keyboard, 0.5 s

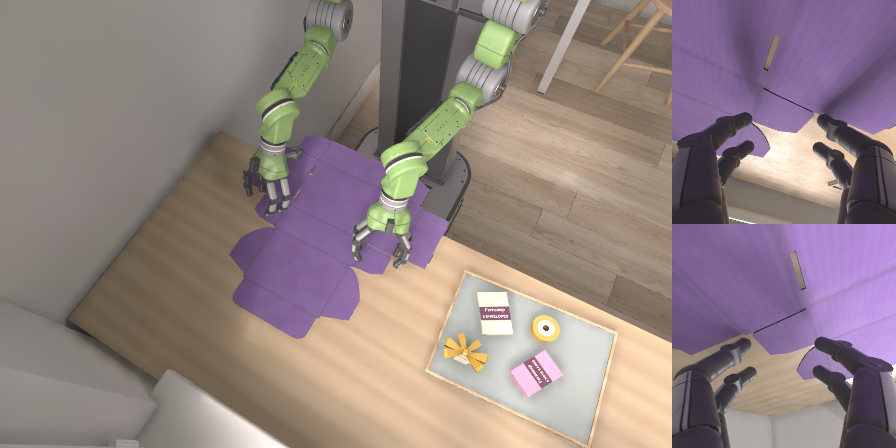R -239 1020 563, -26 88 -39, 61 -16 -78, 70, tips 19 -44 146, 18 42 145, -18 42 145, -18 -41 145. L 34 1020 411, -20 89 -41, 98 17 -13, 72, tips 19 44 147, 18 -44 147, -18 -44 147, -18 44 147. Base. Camera 1055, -6 90 43, 100 6 0

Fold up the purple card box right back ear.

R> d7 r20 s20 i10 q25 j5 x15 thumb 0 7 -9 index 0 -7 -8 middle 0 -7 -8 ring 0 6 -8 L> a15 r10 w100 i10 e12 l8
